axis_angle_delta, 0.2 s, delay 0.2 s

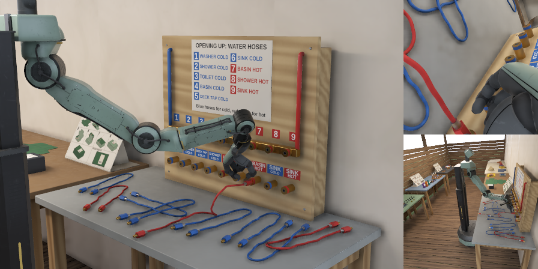R 661 -398 131, 46 -24 -86, 3 97 -25, 20, tips 23 29 129, 23 84 130, 8 53 84, -14 50 74. Base. Camera -799 -1576 683, 71 68 -20, 69 -72 -1

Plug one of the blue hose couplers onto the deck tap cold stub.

position: -5.6 0.6 1.5; rotation: 0.59 -0.78 0.20 7.0; gripper: 1.9; thumb: 0.0 0.0 0.0; index: 0.0 -0.1 0.1; middle: 0.0 0.0 0.5; ring: 0.1 -0.2 0.5
base: 0.0 0.0 0.0
